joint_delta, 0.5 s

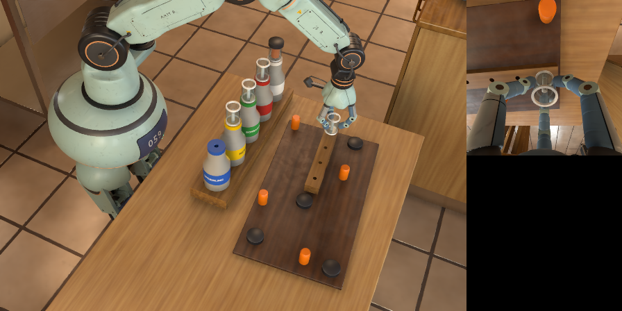R joints -25 51 79 -3 46 -33, 539 259 88, 0 0 -100, 50 87 0, 32, tips 0 -24 146, 22 12 146, -20 12 146. Torso joints 318. Base. Camera 725 -801 1145, -28 59 -76, 90 44 1

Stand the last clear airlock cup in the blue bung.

R531357641503500467485t500509496i487494494m511493495 B500500500
